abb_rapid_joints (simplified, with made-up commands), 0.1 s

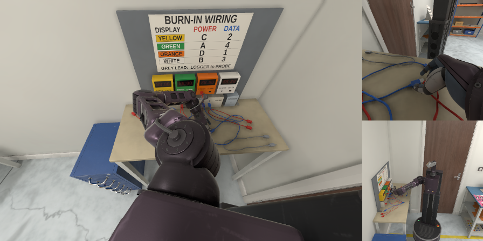R joints 65 39 129 83 53 73 -19, -11 -494 48, -63 -12 -76, -19 98 0, 15, tips 13 20 104, 13 58 106, 5 36 62, -8 34 55, -18 33 50. Torso joints 692. Base. Head -78 52. Camera 65 -77 606, 13 -60 -79, -98 -21 0
MoveAbsJ [64.7,38.7,129.1,83.3,52.6,72.7,-18.6], v10, fine, tool0;
g_MoveTo 14.9;
Set_thumb [12.8,19.9,104.2];
Set_index [12.9,58.5,105.5];
Set_middle [5.5,36.3,62.1];
Set_ring [-8.1,33.8,55.4];
Set_little [-17.6,32.9,50.1];
Set_torso [692.3];
Set_base [0.0,0.0,0.0];
Set_head [-77.9,52.1];

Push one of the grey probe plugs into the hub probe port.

MoveAbsJ [70.1,37.9,127.9,85.4,48.8,72.0,-16.3], v300, fine, tool0;
g_MoveTo 14.4;
Set_index [12.7,58.7,105.5];
Set_middle [5.5,36.4,61.9];
Set_ring [-8.2,33.9,55.0];
Set_little [-17.4,32.9,50.1];
Set_base [0.1,-0.1,0.0];
